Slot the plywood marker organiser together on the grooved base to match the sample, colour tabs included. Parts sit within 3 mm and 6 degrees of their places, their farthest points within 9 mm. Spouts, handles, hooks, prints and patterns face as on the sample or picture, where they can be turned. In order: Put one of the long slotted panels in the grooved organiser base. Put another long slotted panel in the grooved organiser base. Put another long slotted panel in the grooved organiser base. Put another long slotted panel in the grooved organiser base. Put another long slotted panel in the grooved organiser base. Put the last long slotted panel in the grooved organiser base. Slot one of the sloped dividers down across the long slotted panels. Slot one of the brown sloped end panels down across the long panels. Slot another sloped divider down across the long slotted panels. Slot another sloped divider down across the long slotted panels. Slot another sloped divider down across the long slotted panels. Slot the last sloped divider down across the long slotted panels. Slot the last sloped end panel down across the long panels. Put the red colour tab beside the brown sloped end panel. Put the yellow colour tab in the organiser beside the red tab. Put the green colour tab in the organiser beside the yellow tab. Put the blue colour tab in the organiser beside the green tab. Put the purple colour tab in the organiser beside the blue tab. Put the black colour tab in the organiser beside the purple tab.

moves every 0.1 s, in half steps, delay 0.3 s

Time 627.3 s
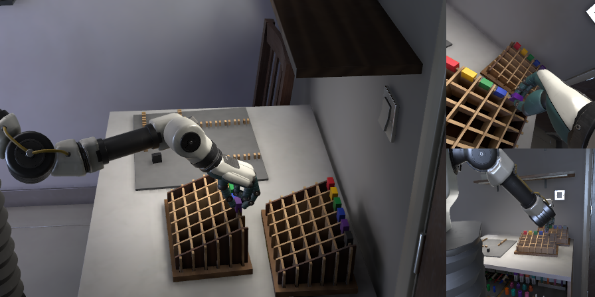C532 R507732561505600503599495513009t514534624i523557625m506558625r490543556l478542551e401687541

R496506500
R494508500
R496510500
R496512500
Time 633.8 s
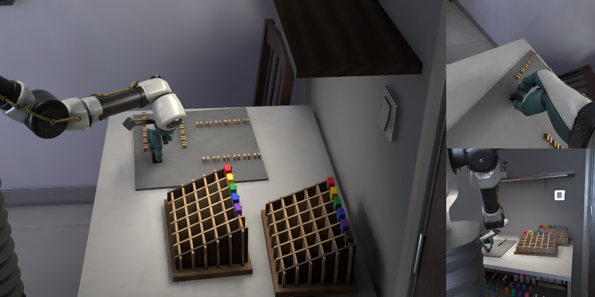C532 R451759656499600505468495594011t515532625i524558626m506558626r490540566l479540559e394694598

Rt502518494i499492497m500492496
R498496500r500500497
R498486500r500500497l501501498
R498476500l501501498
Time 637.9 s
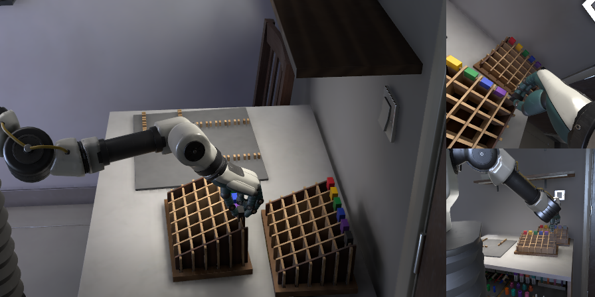C532 R509730551503600502598497518009t516534624i524558625m507557625r490542556l478542551e403682536

hold
hold
hold
hold
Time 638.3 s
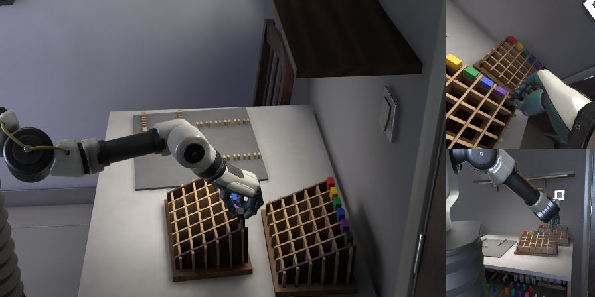C532 R508731551504600501598496518009t516534624i524558625m507557625r490542556l478542551e403683536

R496496502
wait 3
R498500502500498502500
R498504502502498502500
R498504502
R498506500
R496506500
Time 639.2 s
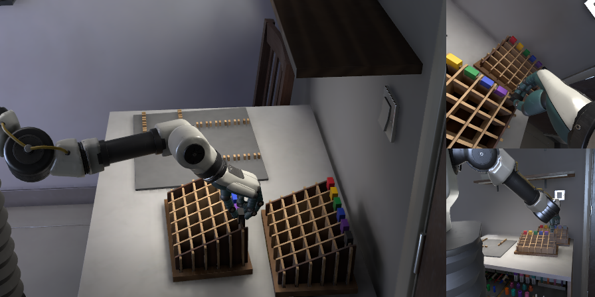C532 R509731551503600502598497519009t516534624i524558625m507557625r490542556l478542551e403682537

R494506500
R494506500
R496508500
R496510502
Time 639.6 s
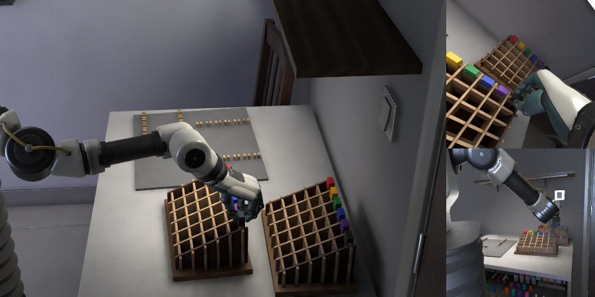C532 R509733551503600502598497519009t516534624i524558625m507557625r490542556l478542551e403683537

R496512502
R496510500
R496508500
R496506500
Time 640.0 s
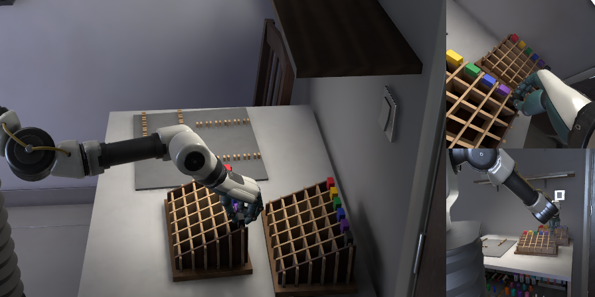C532 R508735551503600502598497519009t516534624i523558625m507557625r490542556l478542551e403684538

hold
hold
R496494500i499492497m499493498r500501499
R496480500
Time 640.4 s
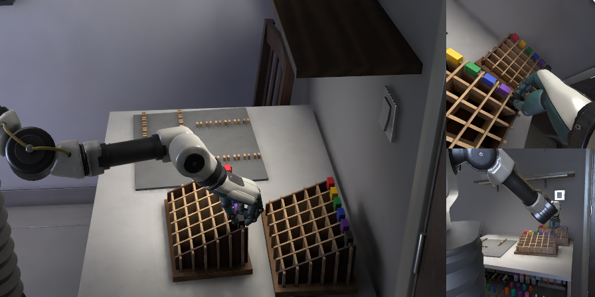C532 R509736551503600503598496519009t516534624i523558625m507557625r490542556l478542551e403684539

R498470500
R498462500
R494470502
R494484502
hold
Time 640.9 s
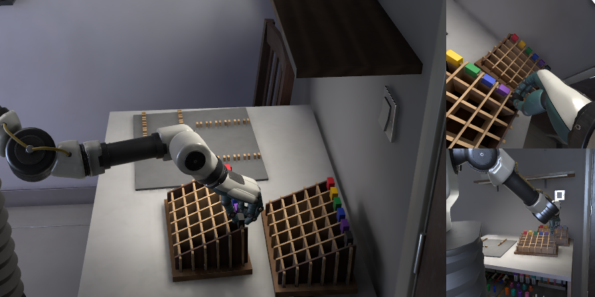C532 R509733551502600502598497518009t516534624i524558625m506558626r490543556l478542551e403682537

hold
hold
hold
hold
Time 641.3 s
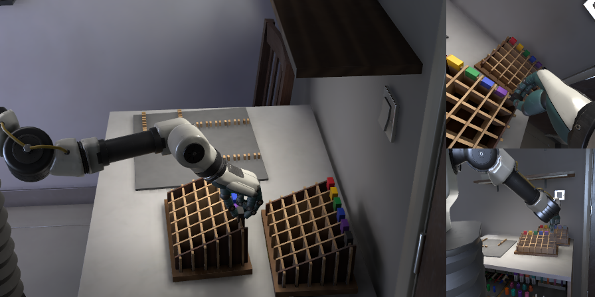C532 R508730551503600502598497519009t516534624i524558625m506558626r490543556l478542551e403682536

R496496500
R498500498504496500500
R500504496510492500500
R500504496508492498500
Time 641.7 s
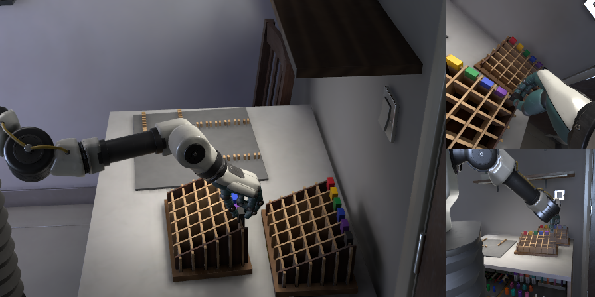C532 R508730551503600502598497519009t516534624i524558625m506558626r490543556l478542551e403682536

R498506498504496500500
R494506500
R494508500
R494512500
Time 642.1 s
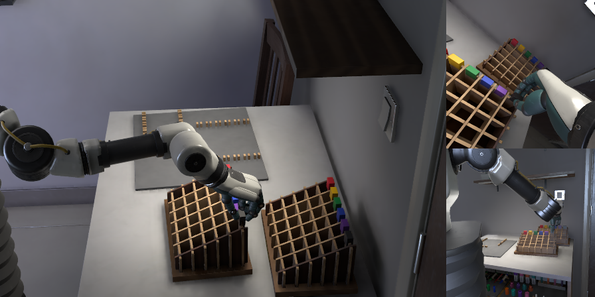C532 R509732551503600507597495523009t516534624i524558625m506558626r490543556l478542551e404681535

R494516500
R496496500500500500500
hold
hold
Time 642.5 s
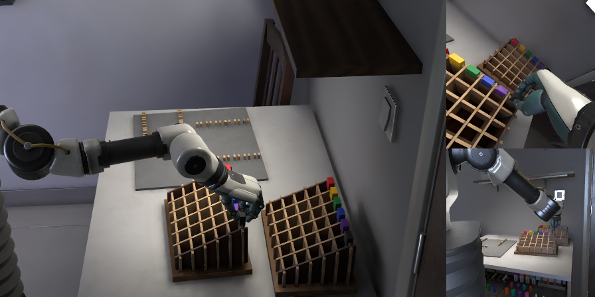C532 R508734551503600508597496523009t516535624i524559625m506558626r490543556l478542551e404681536

hold
hold
Rt501515495m499492496
R494490500
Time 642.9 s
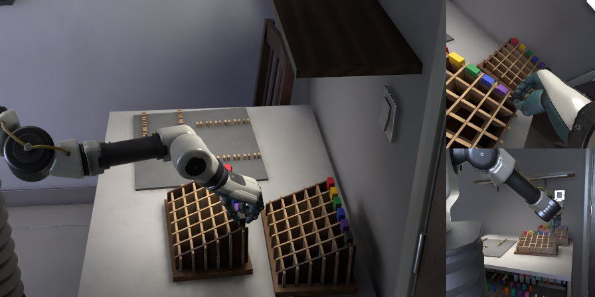C532 R509733551503600508597495523009t516535624i524559625m506558626r490543556l478542551e403681535

R494484500
R496482500
R496486500
hold
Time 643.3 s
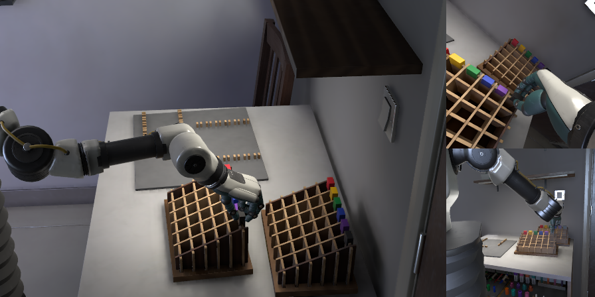C532 R508731551503600508597495523009t516535624i524559625m505558626r490543556l478542551e403681534

hold
hold
hold
hold
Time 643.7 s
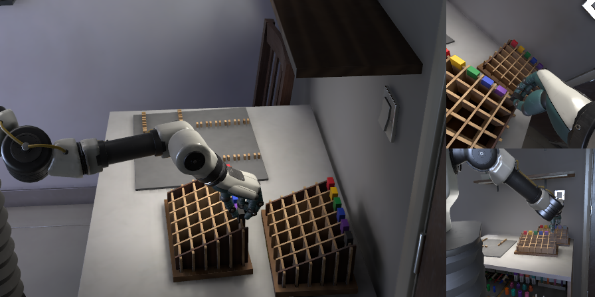C532 R508730551503600508597495523009t516535624i524559625m505558626r490543556l478542551e403680533

hold
R498496502
R498502504
R498506504498502498500
R498506502
R498506502
R496506502
R494506502
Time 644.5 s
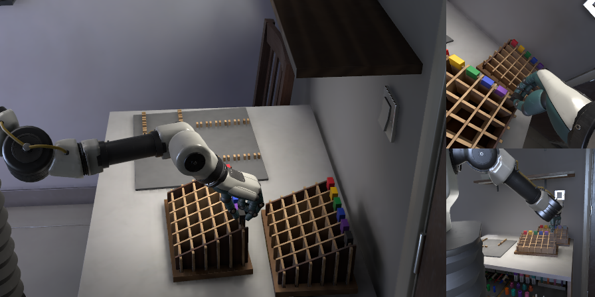C532 R509732551504600507597495522009t516535624i524559625m505558626r490543556l478542551e403681535

R494508500
R496510500
R498510500
R496510500t500515495i498491497
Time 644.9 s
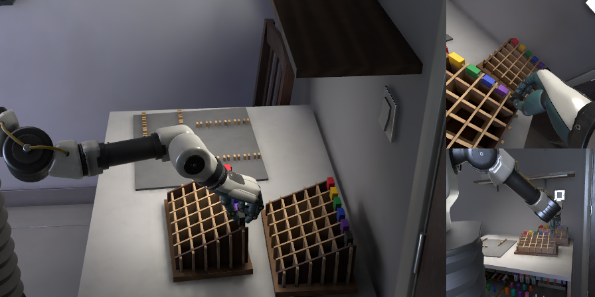C532 R509734551504600507597495522009t516535624i524559625m505558626r490543556l478542551e403682535

R496510500
R496510500
R496508500
hold
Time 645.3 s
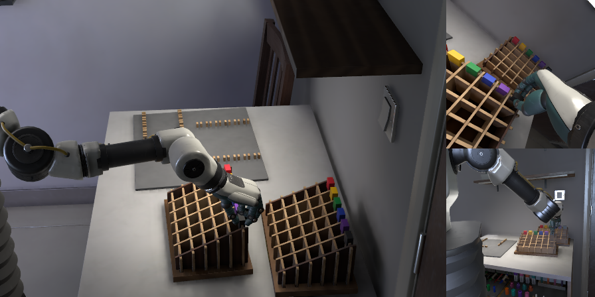C532 R509735551504600507597494522009t516535624i524558625m505558626r490543556l478542551e403682536

hold
R498498502500500500500
hold
R498498500
hold
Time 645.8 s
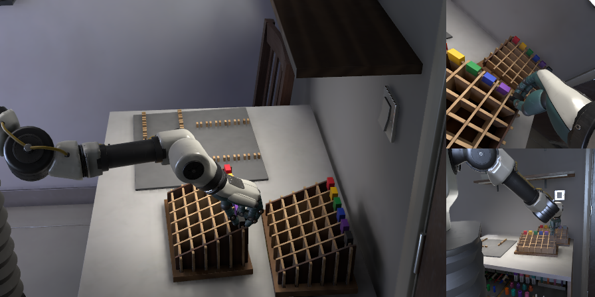C532 R509736551504600507597494522008t516534624i524558625m505557626r490543556l478542551e403682537

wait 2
Rt500508498i499496499m500496498
R496496500t500499500i500499500m500499500
Rt500498500i500502500m500502500
R498494500t500496500i500504500m500504500
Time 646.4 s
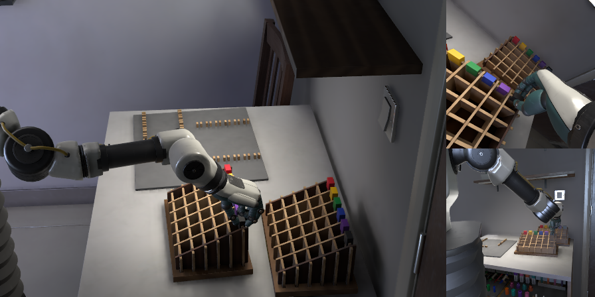C532 R509736551504600507597494522009t516534624i524558625m505557626r490543556l478542551e403682537

Rt500493500i500508500m500510500r500499502l500499502
R496488502i500507500m500508500r500498506l500498504
R494472504t500497500i500504500m501505500r500499504l500499503
R492454504r500497504l501499505
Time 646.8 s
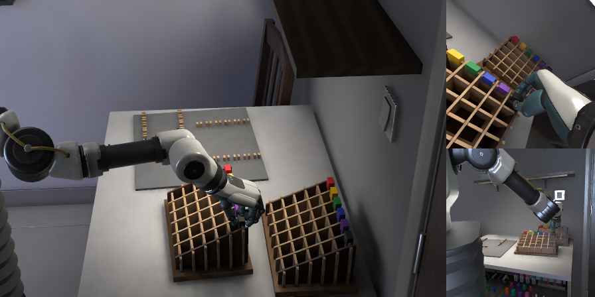C532 R509735551504600507597494522018t516530624i524563626m505562626r490543556l478541552e403682536

R485436513r500499505
R473426523l501499504
R465420529l500500502
R463426532r500500502
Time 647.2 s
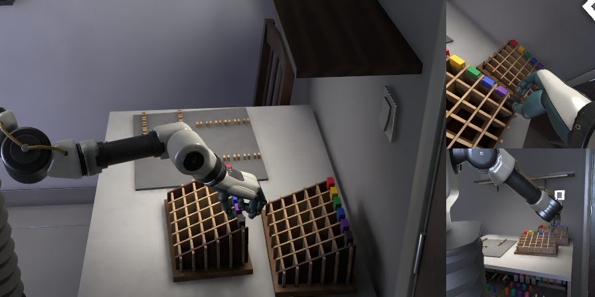C532 R508728552504600507597494522025t516526624i524567625m506567626r490539562l479540557e402680531

R467440529r500500501l500500501
R475456523
R487474513
hold
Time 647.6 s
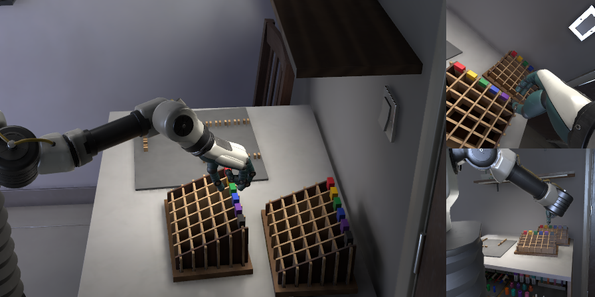C532 R501713558505600507597494522025t516527624i524567625m506567626r490540566l479539559e399673521

hold
hold
hold
hold
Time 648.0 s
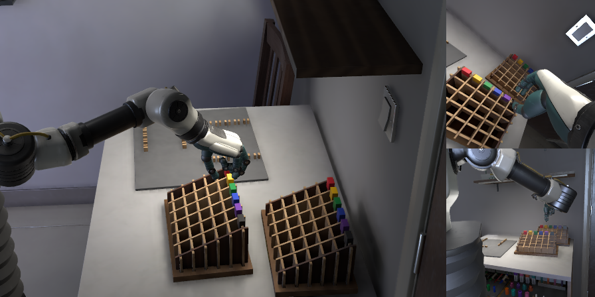C532 R500710560504600507597494522025t516527624i524567625m506567626r490540566l479539560e399671519

hold
R480496501t499488500i500512500m500512499
R466496503t499476500i500524500m500524499
R472496503t500476500i500524500m500524500
Rt500484500
R496496502m500506500
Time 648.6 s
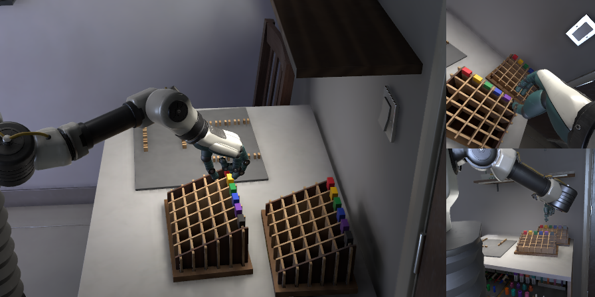C532 R497710560504600507597494522037t515521624i524573626m506573625r490540566l479539560e397667515

hold
hold
hold
hold
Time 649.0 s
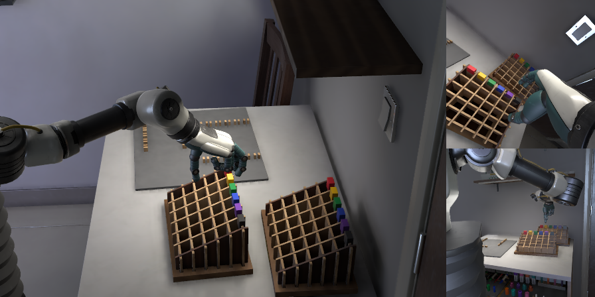C532 R495710560504600507597494522077t515501625i524593626m506593626r490540566l479539560e397665513

hold
hold
hold
hold
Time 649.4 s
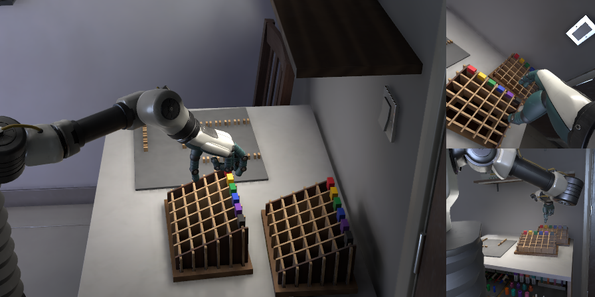C532 R495710560504600507597494522078t515500625i524593626m506593625r490540566l479539560e397665513

hold
hold
hold
hold
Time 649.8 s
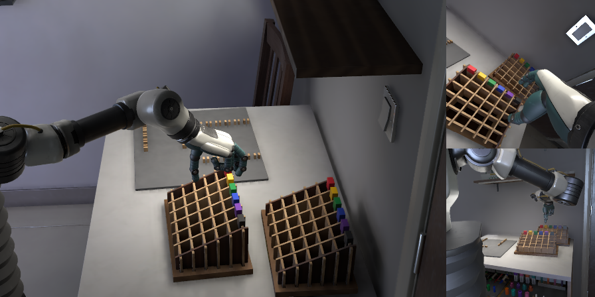C532 R495710560504600507597494522078t515500625i524593626m506593625r490540566l479539560e397665513

hold
hold
hold
hold
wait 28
done
